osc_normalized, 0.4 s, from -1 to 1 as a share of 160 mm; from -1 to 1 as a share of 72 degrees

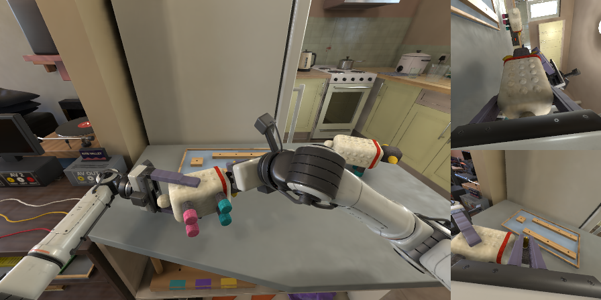R 523 -113 163, 81 22 -54, 26 -97 0, 14. L 472 -4 112, -42 -91 1, 0 1 100, 102. Base. Camera 158 -17 453, 83 -16 -54, -19 -98 0

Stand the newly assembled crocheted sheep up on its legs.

[0.006, 0.004, 0.006, 0.000, 0.000, 0.000, 0.47, 0.000, 0.000, 0.000, 0.000, 0.000, 0.000, -0.44, 0.000, 0.000, 0.000]
